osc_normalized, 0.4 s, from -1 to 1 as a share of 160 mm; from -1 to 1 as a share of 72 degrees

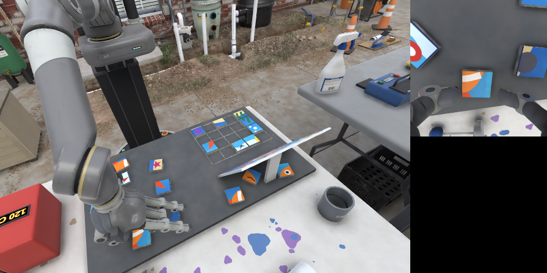R 778 -145 47, 1 4 -100, 24 97 4, 49, tips 0 -37 159, 30 122 159, 0 35 162, -30 125 157. Base. Camera 1075 -62 590, -66 30 -69, 48 87 -8

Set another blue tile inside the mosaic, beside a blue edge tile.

[0.004, 0.005, -0.080, 0.000, 0.000, 0.000, 0.34, 0.000, 0.000, 0.000, 0.000, 0.000, 0.000, 0.000, 0.000, 0.000, 0.000, 0.000, 0.000, 0.000, 0.000, 0.000]
